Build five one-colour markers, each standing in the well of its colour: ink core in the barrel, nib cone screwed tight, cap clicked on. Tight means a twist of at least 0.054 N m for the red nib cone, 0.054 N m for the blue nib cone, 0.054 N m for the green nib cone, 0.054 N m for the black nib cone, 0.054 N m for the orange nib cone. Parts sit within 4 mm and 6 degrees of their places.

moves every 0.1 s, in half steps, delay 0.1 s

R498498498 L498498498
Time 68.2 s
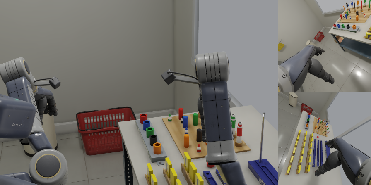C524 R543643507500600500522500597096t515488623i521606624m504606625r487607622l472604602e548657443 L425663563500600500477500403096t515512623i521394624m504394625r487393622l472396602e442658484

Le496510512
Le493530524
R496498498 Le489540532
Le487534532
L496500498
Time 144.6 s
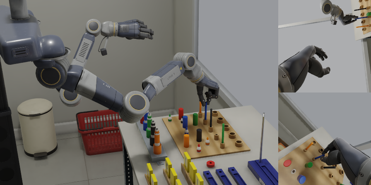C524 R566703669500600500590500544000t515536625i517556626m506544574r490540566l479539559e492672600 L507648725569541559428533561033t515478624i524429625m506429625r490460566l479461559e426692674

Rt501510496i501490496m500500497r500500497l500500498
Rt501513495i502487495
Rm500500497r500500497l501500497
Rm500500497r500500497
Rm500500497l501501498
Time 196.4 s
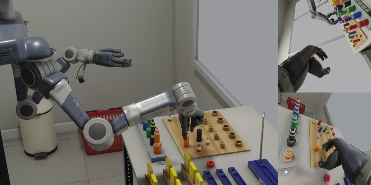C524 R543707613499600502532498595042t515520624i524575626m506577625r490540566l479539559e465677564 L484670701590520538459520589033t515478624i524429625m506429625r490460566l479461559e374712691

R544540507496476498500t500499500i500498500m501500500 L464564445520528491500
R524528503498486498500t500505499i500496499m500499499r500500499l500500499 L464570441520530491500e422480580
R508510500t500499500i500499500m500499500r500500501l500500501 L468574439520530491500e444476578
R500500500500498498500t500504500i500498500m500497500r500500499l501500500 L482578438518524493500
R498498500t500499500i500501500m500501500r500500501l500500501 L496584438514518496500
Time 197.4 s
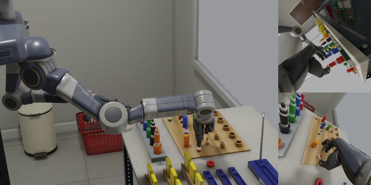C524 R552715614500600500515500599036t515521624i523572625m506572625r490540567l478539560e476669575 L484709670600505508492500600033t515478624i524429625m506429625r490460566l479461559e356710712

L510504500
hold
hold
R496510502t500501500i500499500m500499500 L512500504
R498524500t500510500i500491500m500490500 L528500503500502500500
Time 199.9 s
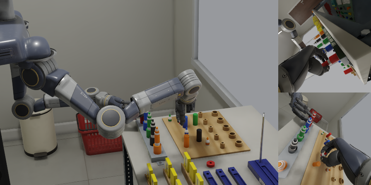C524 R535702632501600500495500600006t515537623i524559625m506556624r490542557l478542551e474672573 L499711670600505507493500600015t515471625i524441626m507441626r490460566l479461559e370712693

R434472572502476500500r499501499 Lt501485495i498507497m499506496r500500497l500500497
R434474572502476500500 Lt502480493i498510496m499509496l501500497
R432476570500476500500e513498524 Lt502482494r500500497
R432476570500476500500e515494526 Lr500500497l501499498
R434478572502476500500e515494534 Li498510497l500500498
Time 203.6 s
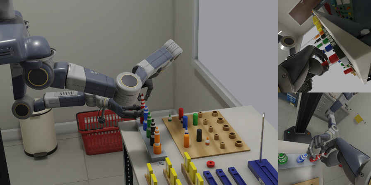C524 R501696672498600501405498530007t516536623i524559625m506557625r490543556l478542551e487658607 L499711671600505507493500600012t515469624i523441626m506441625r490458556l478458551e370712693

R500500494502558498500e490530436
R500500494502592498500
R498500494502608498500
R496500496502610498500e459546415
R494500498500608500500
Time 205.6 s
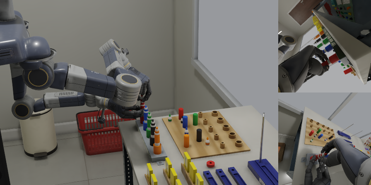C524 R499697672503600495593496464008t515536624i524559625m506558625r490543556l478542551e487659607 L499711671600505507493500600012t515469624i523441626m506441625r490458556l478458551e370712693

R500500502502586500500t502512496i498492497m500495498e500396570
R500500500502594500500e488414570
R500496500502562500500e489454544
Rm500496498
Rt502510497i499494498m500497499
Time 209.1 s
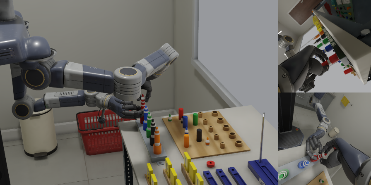C524 R501697671500600501416499554020t515529624i524564625m506564625r490540566l479539559e488645590 L499711671600505507493500600012t515469624i525441626m507441626r490458556l478458551e371712692

R496498502498460498500
hold
hold
hold
hold
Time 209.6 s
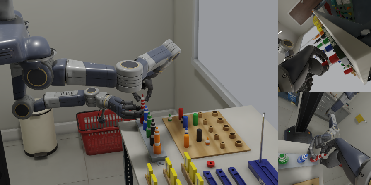C524 R501697672500600500404500529020t515529624i524564625m506564625r490540566l479539559e489644602 L499711670600505507493500600012t515469624i525441626m507441626r490458556l478458551e370712693

R498500498500502500500t500504500i500495500m500495500
R500500498500506500500
R500498498500510500500t500504500i500495500m500495500
R498498500500514500500t500504500i500497500m500496500
R498498500500522500500t500502500i500499500m500499500e499496478
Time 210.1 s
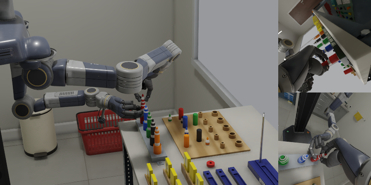C524 R501697671500600500406500534011t515533624i524559626m506560626r490540566l479539559e489644601 L499711671600505507493500600012t515468624i525441626m507441626r490458556l478458551e371712692

R498498498500536500500t500503499i500498499m500498499 Lt503483495i497511496m499509496
R498500496500566498500t501508497i499496498m499496497r500500497l500500498
R500500496500592498500t502511496i499494498m499493497l501500497e483508406
R498498496500604500500r500500497e477492403
R496498498502604500500m500493497r500500497l501501498
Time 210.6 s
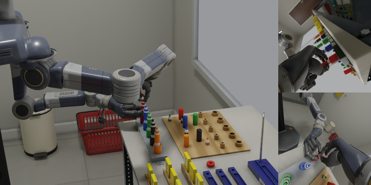C524 R501697671501600499441501581008t515536623i524557625m506560625r490540563l479539557e487645585 L499711670600505507493500600012t515468624i524441626m506441626r490458556l478458551e371712692

R494498500502594500500t501509497i499494498m500492497l501501498e478462435
R496498500500582500500r500500497l500500498e485432458
R496498500500574498500l500500498
R496500500500568498500r500501497l500500498e492414500
R496500500500562500500e496432512
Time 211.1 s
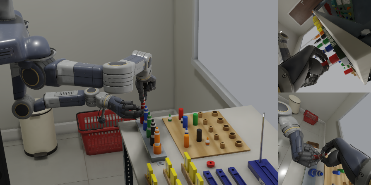C524 R500697670500600500519500598007t516536623i524557625m506559625r490540559l479540554e482632570 L499711670600505507493500600012t515468624i524441626m506440626r490458556l478458551e371712692

R496498500500560500500r500501498l500501498e503472518
R496498500500564500500
R496500502500568500500
R496498502500568498500t500509497m500493497r500501499l500501499
R496498504500578498500e522506559
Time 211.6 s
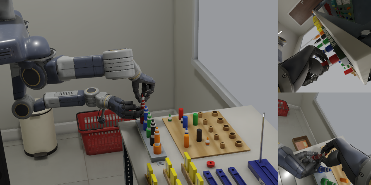C524 R500697671500600500572500570007t516536623i524557625m506559625r490541557l478541551e483623575 L499711670600505507493500600012t515468624i524441626m506440626r490458556l478458551e370712693

R498500504500594500500t500506499i499497499m500495498r499501499e525506587
R498498504500604500500t500506498m500494497r499502499e521508609
R496498504500608500500t500508497i499496498
R496498504500608500500t500510496i499495498m499493497r500501500e507522610
R498500502498606500500t500511496e499520602
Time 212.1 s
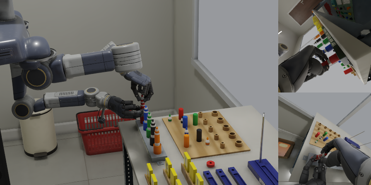C524 R500697672500600501599500484008t515535624i524557625m507559625r490543556l478542551e489626599 L499711671600505507493500600012t515468624i524441626m506441626r490458556l478458551e370712693

R498500500498606500500t501511497e489492594
R500500498498606500500e479462587
R500498498500576500500e480464561
R500496500500534500500
Rt500509497i499497499m500495497
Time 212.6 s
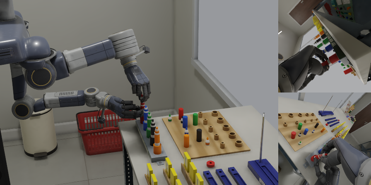C524 R500697672500600500553500415007t515535624i524556624m506558625r490543556l478542551e486622622 L499711671600505507493500600012t515468624i524441626m506441626r490458556l478458551e370712693

R498498498t500507498i499498500m500495498
Rm500496498
R498498498500494500500t500503499i500499499m500498499
R498498498500490500500t500501500i500500499m499500500
R498498500500480500500t500499500i500501500m500502500
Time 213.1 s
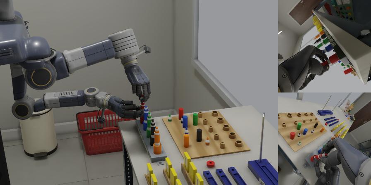C524 R500697672500600500554500416009t515534624i524557625m506559625r490543556l478542551e486622622 L499711671600505507493500600012t515468624i524441626m506441626r490458556l478458551e370712693

R496500500500464500500t500498500i500503500m500503500e502486484
R496500498500440500500t500497500i500503500m500504500
R496498498502414500500e502468446
R496498498502400500500
R496498498500396500500i500502500r500499502l500499501e498470416
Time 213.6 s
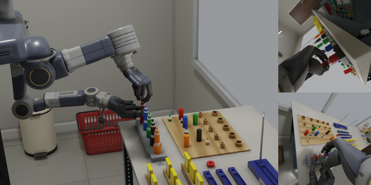C524 R500697672500600500591500458016t515531624i524561625m505563625r490543556l478542551e486617614 L499711671600505507493500600012t516468624i524441626m506441625r490458556l478458551e370712693

R498498498500396500500
R498500498500396500500l500500501e495504392
R498498498500404500500e497536386
R498498498502416500500
R500500498502424500500e486528424
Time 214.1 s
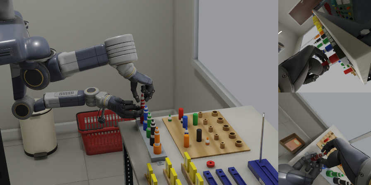C524 R500697671500600499586500550018t515531624i524563625m505563625r490542558l478541552e485616587 L499711671600505507493500600012t516468624i524441626m506441625r490458556l478458551e371712693

R500500500500430500500e488532440
R500498500500436500500
R500498500500440500500i500499500
R502498500500440500500
R502498500500440500500i500498500e503572482
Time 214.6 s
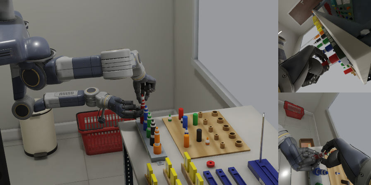C524 R500697671500600499539501592018t515531624i524563625m505563625r490542558l478542552e482622573 L499711671600505507493500600012t516468624i524441626m506441625r490458556l478458551e371712692

R500500500500438500500
R498500500500436500500
R498500500500424498500e513560530
R498500500500410498500
R498500502500402500500e524534575 L496498502500500500500
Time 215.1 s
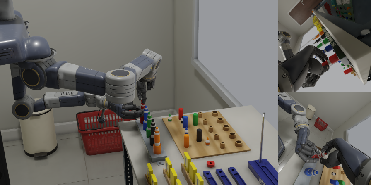C524 R501697670500600500475500597017t515530624i524562625m505563625r490542558l478542552e483640573 L499711670600505507493500600012t515469624i524441626m506441626r490458556l478458551e371712693

R500500504500396500500
R498498504500394498500i500500499e523498607 Lt501483495
R494498502498396498500
R494496502498426498500i500502500m501501500r500499502l501498502
R496498502498470500500t500499500r500499505l500499503
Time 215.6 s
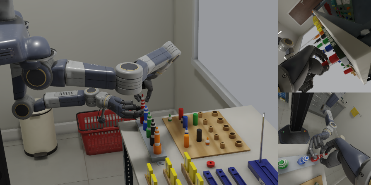C524 R501697671500600500406500535017t515530624i524562624m505563625r490542558l478541552e489644598 L499711671600505507493500600012t515469624i524441626m506441625r490458556l478458551e370712693

Rr500500504l501498505
R498500498500500498500i500501501r500500503
Rr500500502l501499504
Rt500501500i500499500m500499500r500499504
Rt500504500i499494500m500495500r500499503
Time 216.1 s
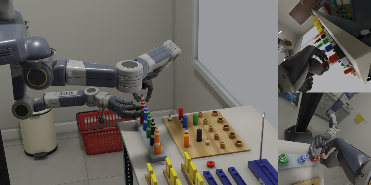C524 R501697671500600500404500529020t515530624i524564626m506564625r490541564l479539558e489644602 L499711671600505507493500600012t515469624i524441626m506441625r490458556l478458551e370712693

R498500500500504500500e502492502
R498498500500508500500t500504500i500495500m500495500e502492498
R498498500500512500500t500504500m500499500
R498498500500520500500t500502499i500498499m500498499
R500498498500530500500t500506498i499497499m500497498r500500497l500501498
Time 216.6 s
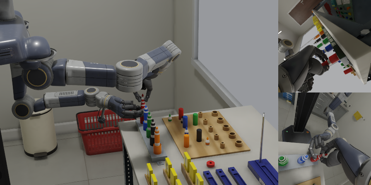C524 R501697671500600500407500536010t515534624i524558626m506560626r490540566l479539559e489643600 L499711671600505507493500600012t515469624i524441626m506441625r490458556l478458551e370712693

R500500498500556498500m500496498l501500497
R498500498500586498500t501506498r500500497l501500497e487502412
R496498496500602500500t501507498i499497499m499495498r500500497l501501498
R496498496502604500500t502508497i499496498m499494497r500500497l501500498e475482409
R496498498502596500500t502509497i499495498m500493497r500500497l500500498
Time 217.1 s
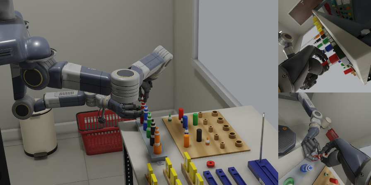C524 R501697671500600499453501588008t515535623i523557625m506560625r490540562l479540556e486644582 L499711670600505507493500600012t515468624i524441626m506441626r490458556l478458551e371712693

R496498500502584500500r500500497l500500498e483440454
R496498502500578498500t501509497i499494498l500500498
R496498500500570498500r500501497l500501498
R496500500500560500500
R496500500500556500500e498454516
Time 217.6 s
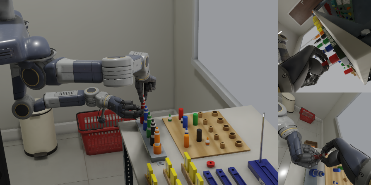C524 R500697671501600500526500597008t516536623i524557625m507560625r490541558l479540552e482627571 L499711670600505507493500600012t515468624i524441626m506440626r490458556l478458551e371712693

R494500500500560500500t500506498i499496499m499495498r500501499l500501499e504496510
R494500502500568500500t500505499i499497499e514546514
R496498502500574500500t500506498r499501499l500501499 Lt502484494m499510495
R498498502500582500500t501508498i499496499m500494498r499501499
R498498504500594500500t501507498m500495498
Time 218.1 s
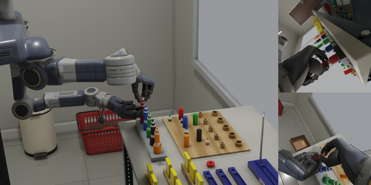C524 R500697671500600500578501562008t515535623i523557625m506560625r490542556l478542551e484628576 L499711670600505506494500600012t514468624i524441626m506440626r490458556l478458551e370712693

R498498506500602498500t501506498e525512603 L498498504
R498500504500606498500t501508497r500501500
R498500502500606500500t501509497i499496498m500494498e509520608
R498500502498606500500t501510497i499496498e499502608
R498500500498606500500e489468602
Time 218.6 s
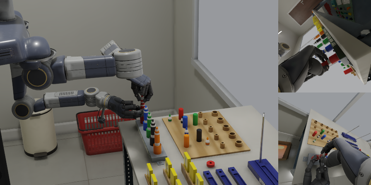C524 R500697672500600501595500470008t515535623i523556625m506559625r490543556l478542551e490632602 L499711670600505507493500600012t515468624i524441626m506441625r490458556l478458551e370712693

R498498498498606500500e481448591
R500496500500584500500e480458569
R500498500500542500500
Rt500508498i500497499m499495498
Rt500506498i500498499m500496498
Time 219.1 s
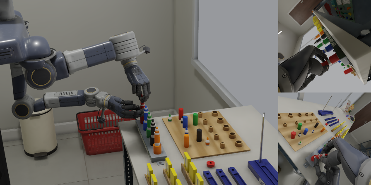C524 R500697672500600500553500415008t515535623i523556624m506559625r490543556l478542551e486624622 L499711671600505507493500600012t515468624i524441626m506441625r490458556l478458551e370712693

Rm500496498
R498498500500496500500t500504499i500499500m500498499
R498498500500492500500t500501500i499500500m499500500e498488498
R498498500500482498500t500499500i500501500m500501500e500486490
R496498500500468500500t500498500i500503500m500503500
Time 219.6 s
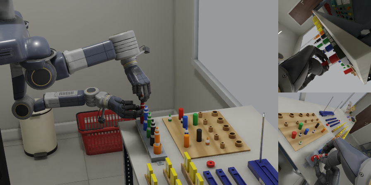C524 R500697672500600500557500418010t515534624i523557625m506560625r490543556l478542551e486623622 L499711671600505507493500600012t515468624i524441626m506441625r490458556l478458551e370712693

R496498500500446500500t500497500i500503500m500504500
R496500500500414500500m500503500e502468448
R496500498500394500500t500499500i500502500
R496498496500388500500i500502500r500499501l500500501e499468404
R496498496502390500500i500502500r500499502
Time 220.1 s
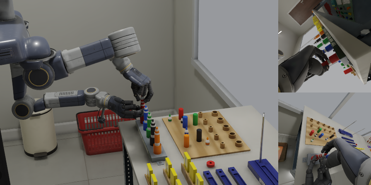C524 R500697672500600499598500478016t515531624i523561625m506564625r490543556l478542551e487617610 L499711671600505507493500600012t515468624i524441626m506441625r490458556l478458551e370712693

R498498496502394500500i500502500l500500503
R498498498500402500500r500500502l500500501e489516394
R498498500500418500500l500500501e489532412
R500498500502432500500r500500502l500499501e490536430
R502498500502438500500i500499500r500499501
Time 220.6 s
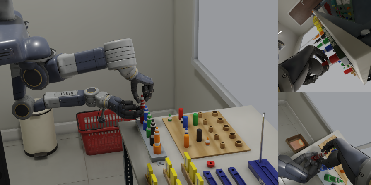C524 R500697671500600499577500564018t515531624i524563625m506564625r490542559l478542553e484617582 L499711671600505507493500600012t515469624i524441626m506441625r490458556l478458551e370712693

R500498500500438500500r500499501e491530458
R500498500500440500500l501499501
R500498500500440500500
R500498500500438498500e502566484
R500500500500434500500e504604490
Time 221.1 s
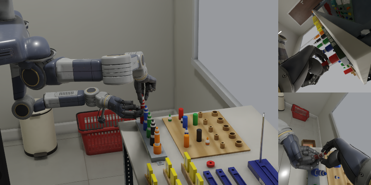C524 R500697671500600500529500596018t515531624i524563625m506564625r490541560l478540555e482625571 L499711671600505507493500600012t515469624i524441626m506441625r490458556l478458551e370712693

R500500500500426500500
R498500500500420498500
R498500502498410498500
R500500502498398500500e527526587
R498500504500390500500e527506605
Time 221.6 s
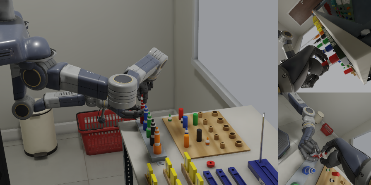C524 R501697671500600500454500589018t515531624i524563625m506564625r490541560l478540555e485646577 L499711671600505507493500600012t515469624i524441626m506441625r490458556l478458551e371712693

R496500504500388498500
R496496504500422498500r500500501e513486586
R496496502498468500500t500499500i500501500m500501500r500500502l500500502
Rr500500503l500500503
R498500496500500498500
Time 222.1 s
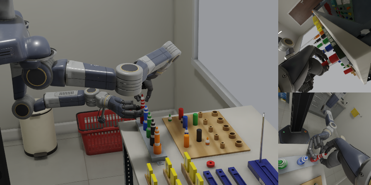C524 R501697672499600500408499540019t515530624i524563625m506564625r490541562l478540556e489646599 L499711671600505507493500600012t515469624i524441626m506441625r490458556l478458551e370712693

R498500498r500500502
Rt500501500m500499500r500499503l501499502
Rt500504500i500497500m500496500l501499502
R498498500500504500500
R498498500500508500500t500503500i500497500m500496500
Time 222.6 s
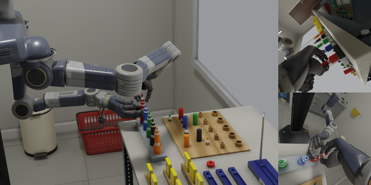C524 R501697671500600500409500541015t515532624i524562625m506562625r490540566l479539559e489646598 L499711671600505507493500600012t515469624i524441626m506441625r490458556l478458551e370712693

R498498498500512500500t500503500i500496500m501500500
R498500498500520500500t500503500m500501500
R498500500500530500500t500501500i500501500m500498500
R500500498500558498500t501505498i499499499m500495498r500500498l500501498e490502438 Lm500508497
R498500496498592498500t501503498i499499499r500500497l501500497
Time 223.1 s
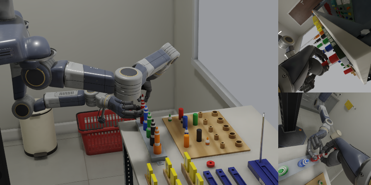C524 R501697671500600500420500560011t515535624i524560625m506561626r490540566l479539559e488647593 L499711671600505507493500600012t515469624i524441626m506441625r490458556l478458551e370712693

R496498494500604500500t501504498i499498499r500500497l501500497e475494405
R496498496502600500500t501505498i500497499r500500497l501501497e476472419
R496498500502592500500t501507498m499496498r500500497l501500498e482448444
R496498502502578500500t501508498i499496499m499495498r500500497l500500498
R494498502502566498500t501509498m499494498r500500497l500500498
